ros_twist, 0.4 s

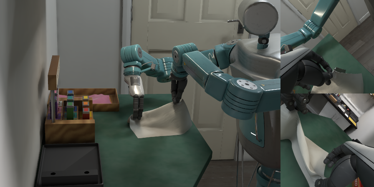R 593 -62 852, 0 -3 -100, 12 99 -3, 43, tips 15 18 124, 21 76 126, 4 76 125. L 457 -9 913, 0 0 -100, 7 100 0, 0, tips 17 -53 121, 22 -65 124, 5 -42 123. Base. Camera 945 1324 1416, -24 -92 -32, -97 24 4

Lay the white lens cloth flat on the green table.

right_twist: {linear: {x: -0.004, y: 0.005, z: 0.010}, angular: {x: -0.18, y: 0.00, z: 0.14}}
right_gripper: {position: 0.043}
right_thumb: {thumb_x: 0.000, thumb_y: 0.000, thumb_z: 0.000}
right_index: {index_x: 0.000, index_y: 0.000, index_z: 0.000}
right_middle: {middle_x: 0.000, middle_y: 0.000, middle_z: 0.000}
left_twist: {linear: {x: 0.000, y: 0.000, z: 0.000}, angular: {x: 0.00, y: 0.00, z: 0.00}}
left_gripper: {position: 0.000}
left_thumb: {thumb_x: 0.000, thumb_y: 0.000, thumb_z: 0.000}
left_index: {index_x: 0.000, index_y: 0.000, index_z: 0.000}
left_middle: {middle_x: 0.000, middle_y: 0.000, middle_z: 0.000}
cmd_vel: {linear: {x: 0.000, y: 0.000}, angular: {z: 0.000}}
